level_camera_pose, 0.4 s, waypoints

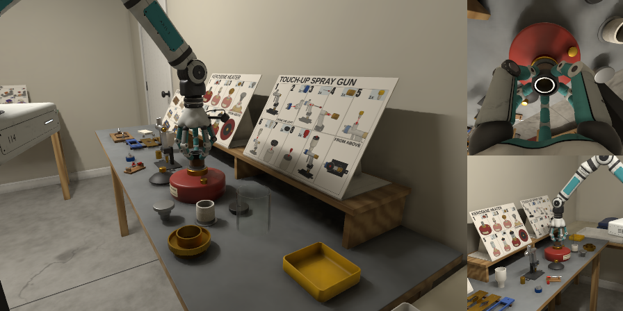R -123 264 873, 0 100 0, -90 0 -43, 43, tips 0 -30 146, 28 -9 146, 17 24 146, -18 23 146, -27 -9 146. Camera 402, 0 30 95, 100 1 0
R469566468500600500410500457043t500500500i500500500m500500500r500500500l500500500

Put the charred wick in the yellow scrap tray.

R469554468500600500409499458028t500512495i482506491m489485491r512485491l517506492
